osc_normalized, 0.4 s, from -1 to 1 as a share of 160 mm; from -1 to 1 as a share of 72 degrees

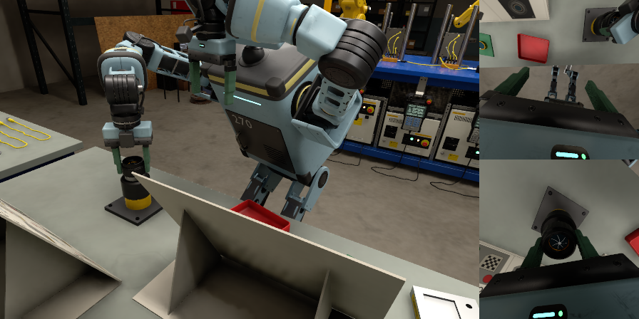R 552 -7 125, 0 1 -100, -84 55 1, 59. L 408 145 333, 0 0 -100, 0 -100 0, 110. Base. Camera 862 710 526, -62 -64 -45, -73 69 3

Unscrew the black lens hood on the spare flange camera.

[-0.002, 0.004, 0.001, 0.001, 0.005, 0.662, 0.11, 0.000, 0.000, 0.000, 0.000, 0.000, 0.000, -1.00, 0.000, 0.000, 0.000]
